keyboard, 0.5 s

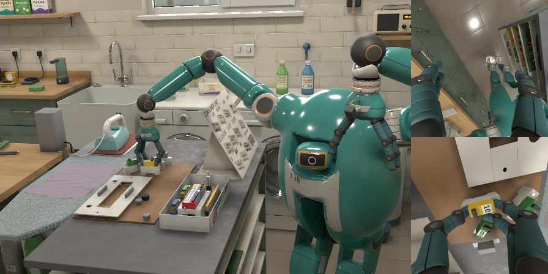R -245 687 1867, 0 100 -1, -92 0 39, 27, tips 0 -24 144, 12 30 147, -12 10 142. L 334 403 1075, 0 100 0, -73 0 69, 126, tips 0 75 145, 12 -74 147, -12 -74 147. Base. Camera 1647, -1 30 95, 100 5 0

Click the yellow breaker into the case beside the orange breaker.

R> d55 r59 s62 e1 x15
